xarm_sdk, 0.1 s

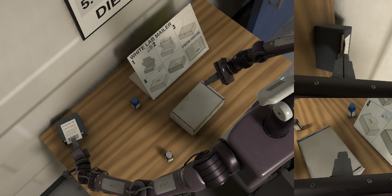R 449 -83 959, 23 77 -59, 96 -29 0, 0. L 600 586 884, 96 -14 -26, 26 -4 97, 0. Base. Camera -64 447 2488, 37 -15 -92, -55 -83 -9
right.set_servo_cartesian([449.3, -83.0, 959.1, -180.0, -53.8, 73.1])
right.set_gripper_position(0)
left.set_servo_cartesian([599.9, 586.2, 884.0, 105.1, -0.1, 81.6])
left.set_gripper_position(2)
base.move(0.0, 0.0, 0.0)

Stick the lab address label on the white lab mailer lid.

right.set_servo_cartesian([449.7, -82.7, 959.1, -179.9, -53.8, 73.0])
left.set_servo_cartesian([598.0, 586.0, 880.4, 106.1, 0.0, 81.6])
left.set_gripper_position(1)
base.move(0.0, -0.1, 0.0)
